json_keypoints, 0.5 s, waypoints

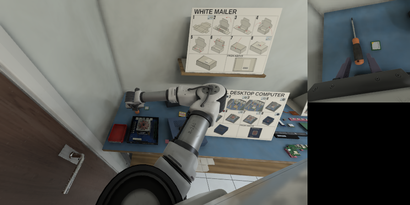R 771 -49 64, 49 -11 -87, -22 -98 0, 47. Base. Head -16 45. Camera 248 -23 622, 68 -20 -71, -28 -96 0
{"arm": {"points": [712.3, -35.3, 167.8, 778.4, -16.0, 63.9, 763.7, -81.2, 64.0]}, "base": [0.0, 0.0, 0.000], "head": [-0.287, 0.785]}

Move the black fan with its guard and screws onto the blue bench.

{"arm": {"points": [654.4, -46.4, 239.8, 696.2, -8.2, 123.3, 668.2, -101.9, 123.6]}, "head": [-0.285, 0.785]}
